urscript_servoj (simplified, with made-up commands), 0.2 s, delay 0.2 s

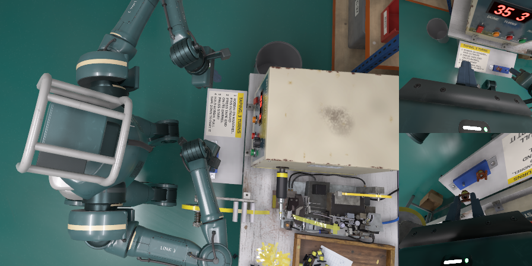R joints 91 18 -96 122 -108 96 -51, 359 -39 806, 30 -13 -95, 41 91 1, 23. L joints 98 65 -69 139 89 -97 67, 367 218 960, 45 -3 -89, -9 -100 -1, 0. Torso joints 255. Base. Camera 315 -126 2012, 0 16 -99, 100 -1 0
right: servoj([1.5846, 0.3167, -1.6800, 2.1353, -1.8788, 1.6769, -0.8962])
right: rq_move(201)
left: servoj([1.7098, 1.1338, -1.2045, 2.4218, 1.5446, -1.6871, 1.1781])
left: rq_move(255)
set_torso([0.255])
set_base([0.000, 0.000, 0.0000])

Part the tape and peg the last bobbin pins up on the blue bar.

right: servoj([1.5537, 0.3098, -1.7219, 2.1275, -1.9338, 1.6547, -0.8869])
right: rq_move(216)
left: rq_move(254)
